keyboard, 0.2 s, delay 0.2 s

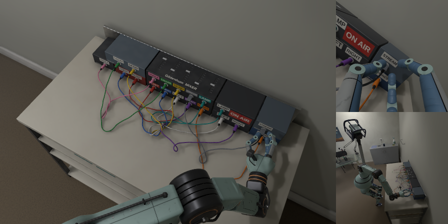R 365 940 461, 31 0 95, 95 -10 -31, 28, tips 0 -22 147, 19 11 147, -19 11 147. Base. Camera 1046, 1 86 52, 100 -2 0

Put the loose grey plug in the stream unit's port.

> r7 s36 k2 q5 l4 z12
